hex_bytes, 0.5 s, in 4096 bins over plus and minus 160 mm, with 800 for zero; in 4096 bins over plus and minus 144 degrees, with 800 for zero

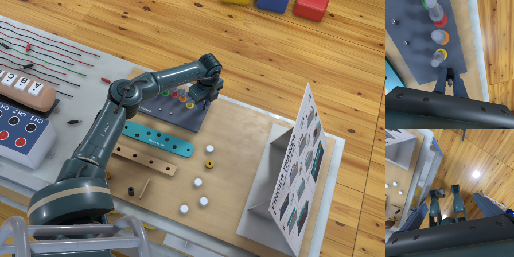R 174 890 64, 0 100 0, 31 0 -95, 110. L 113 1167 769, 0 100 1, 79 0 62, 16. Base. Camera 1217, 6 87 50, 100 -7 0

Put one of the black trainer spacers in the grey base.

800800800800800800000802808810801801800BAC800800800
